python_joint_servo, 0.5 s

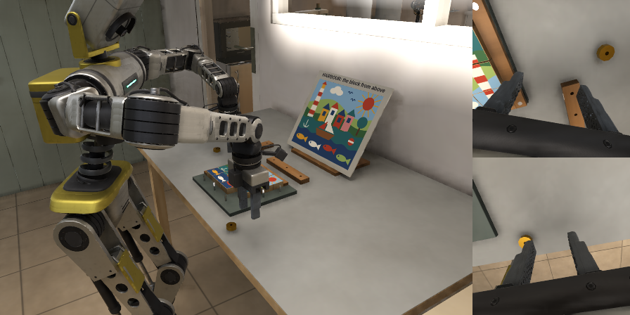R joints 101 41 -117 107 -88 69 30, 419 -171 87, 0 0 -100, 56 -83 0, 45. L joints 78 67 -95 127 74 -87 -111, 332 277 74, -2 13 -99, -13 98 13, 75. Torso joints 431. Base. Camera 468 -977 601, -8 90 -42, 100 7 -5
right.servo_j([1.759, 0.715, -2.042, 1.876, -1.536, 1.197, 0.526])
right.gripper.move(0.045)
left.servo_j([1.362, 1.166, -1.657, 2.210, 1.286, -1.525, -1.939])
left.gripper.move(0.075)
torso.move(0.431)
base.move(0.000, 0.000, 0.000)

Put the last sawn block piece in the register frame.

left.servo_j([1.307, 1.544, -1.583, 1.964, 1.439, -1.395, -1.813])
